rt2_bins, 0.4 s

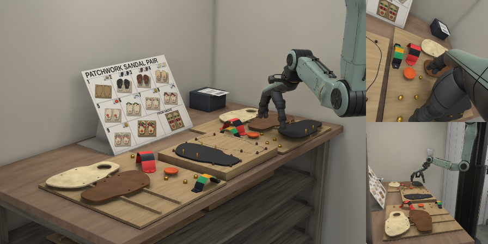R 238 -447 92, -1 0 -100, 39 -92 0, 115, tips 20 -13 147, 31 126 149, 8 126 150, -14 49 79. Base. Camera 492 1506 673, 3 -96 -29, -100 -3 1

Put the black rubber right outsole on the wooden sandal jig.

0 77 82 129 130 127 181 0 128 128 128 128 128 128 128 128 128 128 128 128 128 128 128
